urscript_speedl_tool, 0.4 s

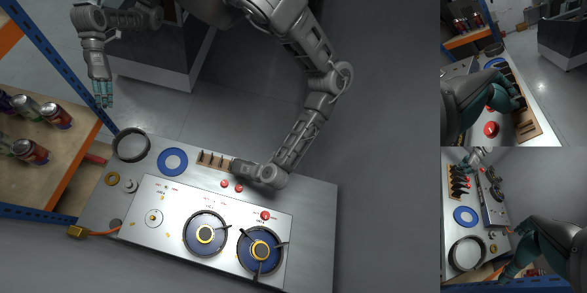R -371 623 474, -28 91 -30, 44 -15 -88, 96, tips 15 -12 123, 21 106 124, 4 106 125, -13 107 122. L 124 856 298, 8 95 29, 96 0 -27, 0, tips 15 -40 124, 24 -53 126, 6 -54 125, -10 -41 60. Base. Camera 917, 4 91 41, 100 -4 0

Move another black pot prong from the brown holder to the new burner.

speedl(in_tool([0.000, 0.000, 0.000, 0.00, 0.00, 0.00]), a=5) # right
rq_move(0) # right
set_thumb([0.000, 0.000, 0.000]) # right
set_index([0.000, 0.000, 0.000]) # right
set_middle([0.000, 0.000, 0.000]) # right
set_ring([0.000, 0.000, 0.000]) # right
speedl(in_tool([0.013, -0.001, -0.042, 0.00, 0.00, 0.00]), a=5) # left
rq_move(255) # left
set_thumb([0.000, 0.000, 0.000]) # left
set_index([0.000, 0.000, 0.000]) # left
set_middle([0.000, 0.000, 0.000]) # left
set_ring([0.000, -0.001, -0.004]) # left
set_base([0.000, 0.000, 0.000])
